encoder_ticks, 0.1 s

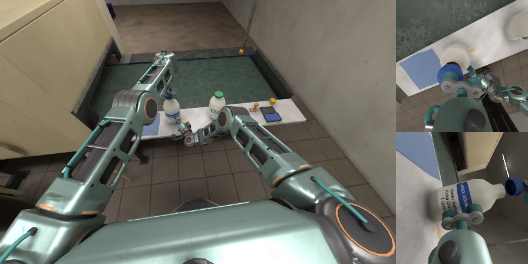R joints 79 -9 17 67 -41 65 32, 666 50 90, 92 40 -3, 2 1 100, 40. L joints 97 -18 11 18 38 -76 123, 721 63 244, 0 0 -100, -63 -78 0, 0. Torso joints 718. Camera 120 -9 747, 55 -7 -83, -13 -99 0
2951,1942,2247,2805,1586,2784,2414,40,3153,1839,2172,2249,2483,1178,3447,0,718

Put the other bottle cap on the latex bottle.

2951,1942,2247,2805,1586,2784,2413,40,3127,1846,2160,2226,2422,1163,3494,0,718
